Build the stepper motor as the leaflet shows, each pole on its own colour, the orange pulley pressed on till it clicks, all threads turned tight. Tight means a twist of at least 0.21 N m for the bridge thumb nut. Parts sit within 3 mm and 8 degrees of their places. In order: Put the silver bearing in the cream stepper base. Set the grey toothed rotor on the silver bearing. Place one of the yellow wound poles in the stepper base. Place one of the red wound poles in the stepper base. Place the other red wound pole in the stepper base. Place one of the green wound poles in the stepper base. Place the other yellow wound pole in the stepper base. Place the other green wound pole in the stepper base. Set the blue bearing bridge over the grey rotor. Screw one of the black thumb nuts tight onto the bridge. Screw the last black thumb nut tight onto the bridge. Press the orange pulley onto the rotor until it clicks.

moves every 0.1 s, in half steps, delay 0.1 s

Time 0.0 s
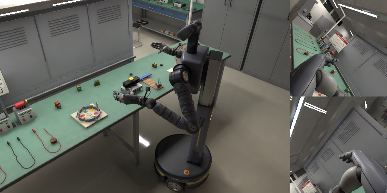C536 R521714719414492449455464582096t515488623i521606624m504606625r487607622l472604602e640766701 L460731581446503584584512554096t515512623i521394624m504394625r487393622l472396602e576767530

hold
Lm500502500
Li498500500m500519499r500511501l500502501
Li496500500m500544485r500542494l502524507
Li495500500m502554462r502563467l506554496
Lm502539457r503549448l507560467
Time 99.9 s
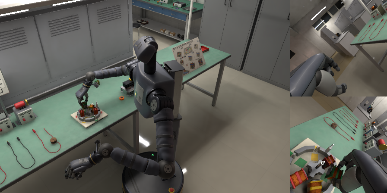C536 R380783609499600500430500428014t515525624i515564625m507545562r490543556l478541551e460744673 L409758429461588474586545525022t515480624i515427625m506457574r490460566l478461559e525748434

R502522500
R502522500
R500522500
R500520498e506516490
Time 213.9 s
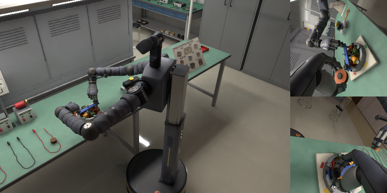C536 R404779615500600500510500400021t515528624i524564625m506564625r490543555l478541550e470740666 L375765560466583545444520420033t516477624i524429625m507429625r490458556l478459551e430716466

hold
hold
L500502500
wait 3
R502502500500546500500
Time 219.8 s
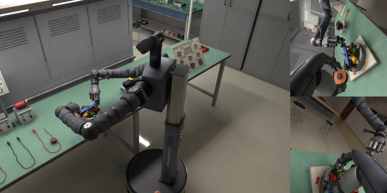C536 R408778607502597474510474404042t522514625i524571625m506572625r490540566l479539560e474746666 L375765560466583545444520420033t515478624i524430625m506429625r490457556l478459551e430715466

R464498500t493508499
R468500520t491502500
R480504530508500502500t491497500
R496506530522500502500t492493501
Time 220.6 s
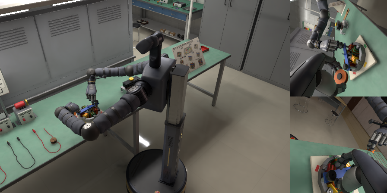C536 R403780614500600497510497401034t509522624i524571625m506572625r490540566l479539560e470740667 L375766560466583545444520420033t515478624i524430625m506429625r490457556l478459551e430715466

Rt504499501
Rt503503500
hold
hold
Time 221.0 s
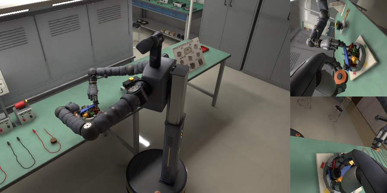C536 R404780615500600500510500400036t515520625i524571625m506572625r490540566l479539560e470740667 L375766560466583545444520420033t515478624i524430625m506429625r490457556l478459551e430715466

R516494490486500498500
R528490480472500498500t500501500
R524492478466500498500
R514494474468500496500
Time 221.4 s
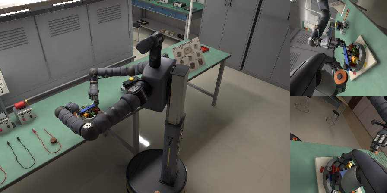C536 R408778612501599486510486401040t514516625i524571625m506572625r490540566l479539560e475745668 L375766560466583545444520420033t515478624i524430625m506429625r490457556l478459551e430715466

R500496466478500498500t500509499
R488500462t499510499
R472500472t495511499
R462500488500498500500t493507499
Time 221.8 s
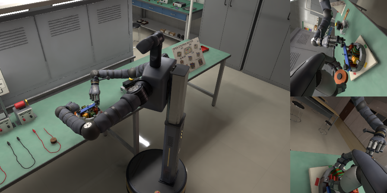C536 R408778605502596474509473404033t521523624i524571625m506572625r490540566l479539560e473746664 L375765560466583545444520420033t515478624i524430625m506429625r490457556l478459551e430715466

R464502512t492502499
R474502526
R490500534t497495501
R504500532t500494501e506492520
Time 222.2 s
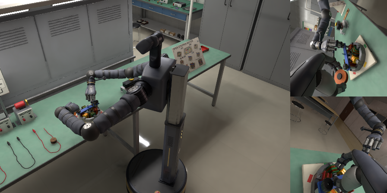C536 R401778608503596474510473404027t512529623i524571625m506572625r490540566l479539560e469743662 L375766560466583545444520420033t515478624i524430625m506429625r490457556l478459551e430715466

R516502528t502493501
R526502520t504492501
R532502508t507493502
R536502494t510497501
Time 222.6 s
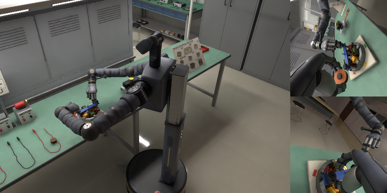C536 R404778613502596474510474404036t508520624i524571625m506572625r490540566l479539560e473744667 L375766560466583545444520420033t515478624i524430625m506429625r490457556l478459551e430715466

R530502478502500500500t510501501
R520502472504500500500t509505500
R514502488514500500500t505508500
R508504510526500502500t502509499
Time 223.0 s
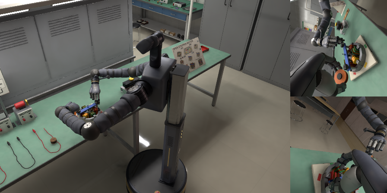C536 R409778610502597477510477403040t519516625i524571625m506572625r490540566l479539560e476746669 L375766560466583545444520420033t515478624i524430625m506429625r490457556l478459551e430716466

R484508522532500504500t498505499
R464510522530500504500t496501500
R470504512520500502500t496499500
Rt497499500
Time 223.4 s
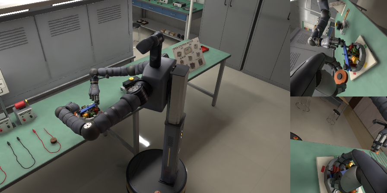C536 R405780614500600498510498401034t517523624i524571625m506572625r490540566l479539560e471740667 L375766560466583545444520420033t515478624i524430625m506429625r490457556l478459551e430715466

hold
R502500500
Rt500504500i500497500m500496500
R500500500500502500500t500505500i500496500m500495500
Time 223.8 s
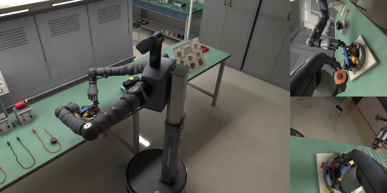C536 R404780615500600500510500401034t515522624i524571625m506571625r490540566l479539560e470740667 L375765560466583545444520420033t515478624i524430625m506429625r490457556l478459551e430715466

R500500498500504500500i500496500m500495500
R500500500500506500500t500504500i500496500m500495500
R500500500498512500500t500499500i500496500m500495500
R500500500500544500500i500501500m500495500
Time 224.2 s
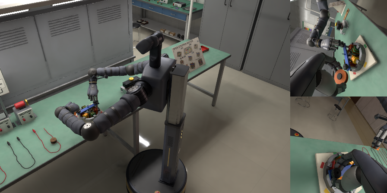C536 R404780615500600500506500400025t515526625i524566625m506565626r490540566l479539560e471741668 L375766560466583545444520420033t515478624i524430625m506429625r490457556l478459551e430715466

R500500502500582500500t501508498i499498499m500498498l500501499
R504500502500598500500t501516496i499494498m500495497r500500497l500500498
R504500500500600500500t502521494i499491498m500492496l501500497
R502500498500602502500m500490496r500500497l501500497
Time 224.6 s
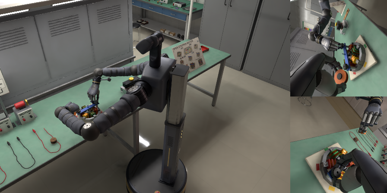C536 R404780615500600500449501414021t513528624i524565625m506564625r490540564l479539558e483747676 L375766560466583545444520420033t515478624i524430625m506429625r490457556l478459551e430716466

R502500496500602502500t504518495i499491498r500500497
R502500496500602502500t505518495m499490496r500500497l501500497
R502500496500602500500r500500497
R502498496500602500500
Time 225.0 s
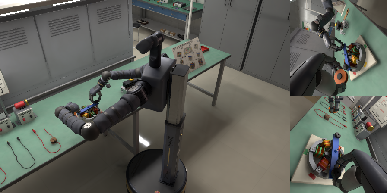C536 R404780615500600500403500474020t513528624i524564625m506563625r490540560l479539555e486754671 L375766560466583545444520420033t515478624i524430625m506429625r490457556l478459551e430716466

R500498494500602500500i498491497r500501497l500501498
R500498494500602500500
R500498494502594500500
R500498494502558500500t505519494r499501499l500501499
